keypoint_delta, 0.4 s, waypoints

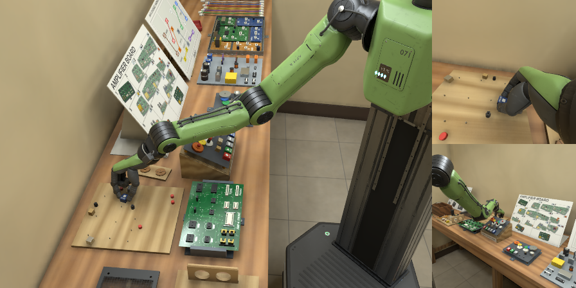R -281 869 816, -13 92 -36, -93 1 36, 7, tips 16 31 124, 15 63 125, 7 44 74, -10 40 66. Base. Camera 894, -1 64 77, 100 2 0

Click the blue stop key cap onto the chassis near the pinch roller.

R490494485515512535522512526t500503499i500499500m500500497r500500497
